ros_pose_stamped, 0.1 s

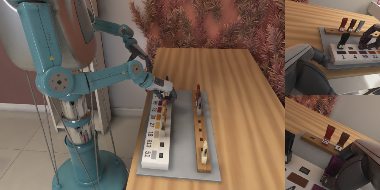R 429 -137 58, 16 31 -94, 97 -22 10, 9, tips 16 35 123, 21 58 125, 5 59 125. L 317 66 98, -27 -75 -60, -95 13 27, 96, tips 15 12 123, 21 -106 124, 4 -106 125. Base. Camera 309 -988 620, 2 85 -53, 100 -5 -3
right_pose: {position: {x: 0.4294, y: -0.1375, z: 0.0581}, orientation: {x: -0.763, y: -0.622, z: -0.162, w: 0.069}}
right_gripper: {position: 0.0087}
right_thumb: {thumb_x: 0.0155, thumb_y: 0.0349, thumb_z: 0.1233}
right_index: {index_x: 0.0211, index_y: 0.0581, index_z: 0.1250}
right_middle: {middle_x: 0.0046, middle_y: 0.0590, middle_z: 0.1245}
left_pose: {position: {x: 0.3166, y: 0.0659, z: 0.0979}, orientation: {x: 0.632, y: -0.634, z: 0.190, w: 0.403}}
left_gripper: {position: 0.0960}
left_thumb: {thumb_x: 0.0152, thumb_y: 0.0119, thumb_z: 0.1231}
left_index: {index_x: 0.0212, index_y: -0.1056, index_z: 0.1243}
left_middle: {middle_x: 0.0041, middle_y: -0.1061, middle_z: 0.1253}
base: {forward: 0.0000, left: 0.0000, turn_left: 0.000}

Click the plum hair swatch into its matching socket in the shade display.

right_pose: {position: {x: 0.4294, y: -0.1375, z: 0.0592}, orientation: {x: -0.762, y: -0.622, z: -0.163, w: 0.069}}
right_gripper: {position: 0.0000}
right_thumb: {thumb_x: 0.0155, thumb_y: 0.0339, thumb_z: 0.1233}
right_index: {index_x: 0.0211, index_y: 0.0572, index_z: 0.1251}
right_middle: {middle_x: 0.0046, middle_y: 0.0581, middle_z: 0.1246}
left_pose: {position: {x: 0.3158, y: 0.0660, z: 0.0982}, orientation: {x: 0.632, y: -0.634, z: 0.190, w: 0.403}}
base: {forward: -0.0002, left: 0.0001, turn_left: 0.000}
